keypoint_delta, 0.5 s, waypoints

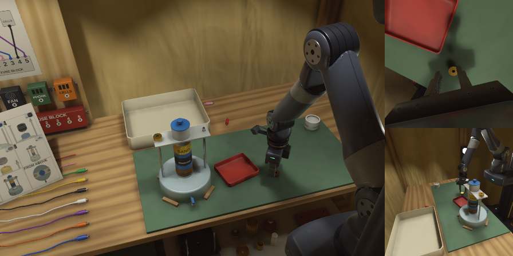R 241 909 851, 0 100 0, 40 0 92, 38. Base. Camera 1761, -3 64 77, 100 5 0

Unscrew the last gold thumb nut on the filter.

R362400432476499515519500483 B500500500
